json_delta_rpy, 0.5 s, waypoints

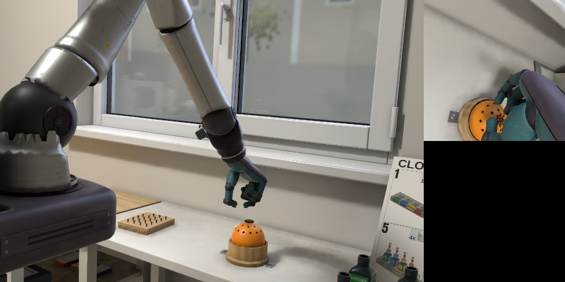R 572 -71 116, -14 2 -99, 92 -37 -14, 11, tips 17 28 107, 17 65 108, 6 43 69, -10 41 61, -21 39 55. Base. Camera -366 -612 410, 82 56 -12, 56 -82 5

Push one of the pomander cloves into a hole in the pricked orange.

{"arm": {"position": {"x": 30.7, "y": 138.0, "z": -11.5}, "rotation": {"roll": -5.1, "pitch": -2.2, "yaw": 2.0}, "thumb": {"thumb_x": -0.1, "thumb_y": -0.1, "thumb_z": 0.5}, "index": {"index_x": -0.1, "index_y": 0.1, "index_z": -0.5}, "middle": {"middle_x": 0.0, "middle_y": -0.1, "middle_z": 4.1}, "ring": {"ring_x": 0.0, "ring_y": 0.0, "ring_z": 3.2}, "little": {"little_x": -0.2, "little_y": -0.7, "little_z": 4.4}}, "base": {"forward": 0.0, "left": 0.1, "turn_left": 0.0}}
